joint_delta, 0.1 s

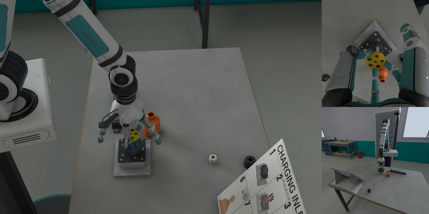R joints 15 10 141 0 29 -86, 379 -85 127, 0 0 -100, 34 94 0, 46, tips 0 -29 146, 89 -29 145, 18 25 146, -19 26 146, -90 -29 145. Torso joints 705. Base. Camera 262 -932 1035, 18 70 -69, 96 -28 -3

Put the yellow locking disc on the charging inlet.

R499508499503498508485t500513495i500500500m493491496r507491496l500500500 B500500500
